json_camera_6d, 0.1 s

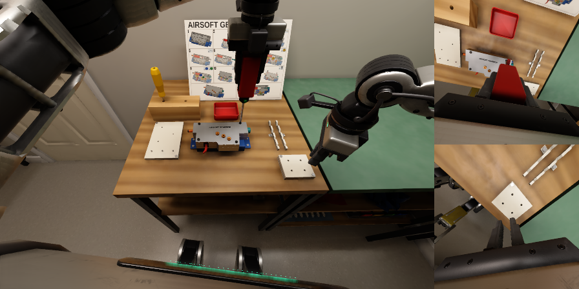R 252 34 399, 0 62 79, 48 -69 54, 16. L 79 -174 403, 0 62 79, 100 -2 1, 42. Base. Head 6 52. Camera 437, 0 -62 -79
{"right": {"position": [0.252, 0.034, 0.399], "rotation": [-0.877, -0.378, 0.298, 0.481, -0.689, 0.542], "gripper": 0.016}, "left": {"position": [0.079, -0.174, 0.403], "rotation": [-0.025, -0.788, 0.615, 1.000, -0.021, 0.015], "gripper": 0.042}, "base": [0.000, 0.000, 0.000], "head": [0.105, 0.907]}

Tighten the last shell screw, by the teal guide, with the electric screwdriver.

{"right": {"position": [0.252, 0.033, 0.399], "rotation": [-0.877, -0.378, 0.298, 0.481, -0.689, 0.543], "gripper": 0.016}, "left": {"position": [0.079, -0.169, 0.411], "rotation": [-0.025, -0.786, 0.617, 1.000, -0.019, 0.016], "gripper": 0.032}, "base": [0.000, 0.000, 0.000], "head": [0.104, 0.907]}
